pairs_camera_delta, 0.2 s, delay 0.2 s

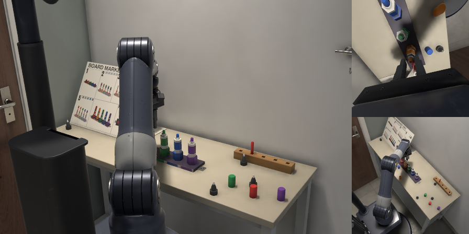R -94 35 1504, 4 93 36, -65 30 -70, 24. Base. Camera 693, -3 -93 -37

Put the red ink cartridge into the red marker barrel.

position x=+18 y=-29 z=-17 rotation rx=+0.1 ry=-0.1 rz=+0.1 | base forward=+0 left=+0 turn_left=+0.0
